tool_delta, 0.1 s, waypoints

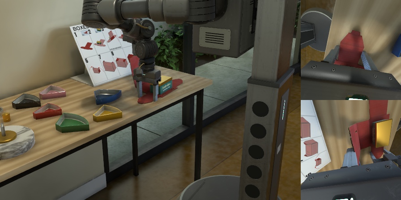R -75 484 1682, -1 100 1, 83 1 -55, 0. L -24 612 1516, 0 100 0, -84 0 55, 67. Base. Camera 624, -1 38 92, 100 2 0

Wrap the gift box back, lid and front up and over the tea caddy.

R500539487499500500501 L501501503500499499490 B500500500
